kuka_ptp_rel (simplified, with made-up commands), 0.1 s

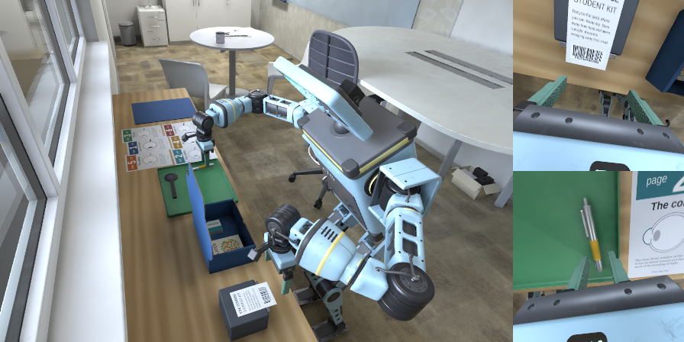R joints 107 70 -80 94 85 -88 17, 503 -461 39, 0 0 -100, 11 -99 0, 35. L joints 117 56 -80 115 91 -97 59, 466 268 116, 0 0 -100, 0 -100 0, 110. Torso joints 360. Base. Camera 760 774 899, -31 -74 -59, -93 36 5

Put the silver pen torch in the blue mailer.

R: PTP_REL {A1 -0.79, A2 -0.14, A3 -0.17, A4 -0.17, A5 -0.35, A6 0.90, A7 0.01}
R: GRIP(32.7)
L: PTP_REL {A1 0.01, A2 0.03, A3 0.01, A4 0.06, A5 0.01, A6 0.00, A7 0.03}
